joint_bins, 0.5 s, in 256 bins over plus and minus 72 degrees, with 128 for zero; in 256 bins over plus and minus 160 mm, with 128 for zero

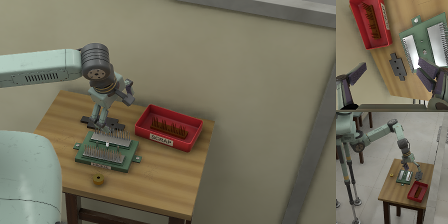R joints -23 106 77 109 90 82 43, 677 -312 102, 34 -23 -91, -67 62 -41, 117. Torso joints 528. Base. Camera -457 -253 1065, 75 -13 -65, -12 -99 7

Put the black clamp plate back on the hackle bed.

128 128 128 128 130 127 122 248 128 128 128 128
